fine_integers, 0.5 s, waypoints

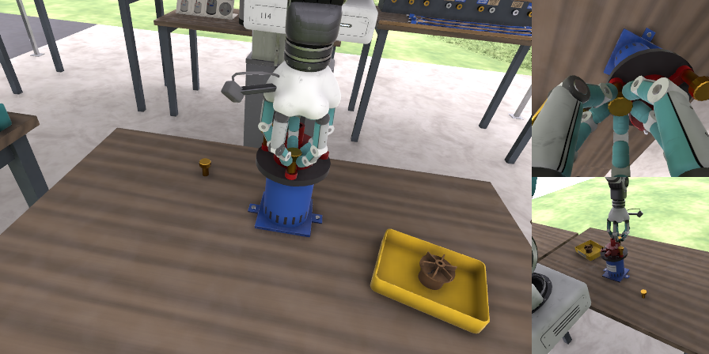R 599 87 191, -11 0 -99, -90 43 10, 21, tips 0 -19 146, 18 -7 147, 12 15 147, -10 15 146, -18 -5 147. Base. Camera 1047 107 475, -79 -11 -60, -19 98 7
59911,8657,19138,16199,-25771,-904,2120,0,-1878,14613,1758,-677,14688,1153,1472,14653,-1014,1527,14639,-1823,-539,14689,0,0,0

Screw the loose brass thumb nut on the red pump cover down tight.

59883,8668,19174,1588,-30235,15,620,0,-378,13845,-267,245,13362,-191,-132,13418,-12,-163,13414,379,30,13343,42,31,0
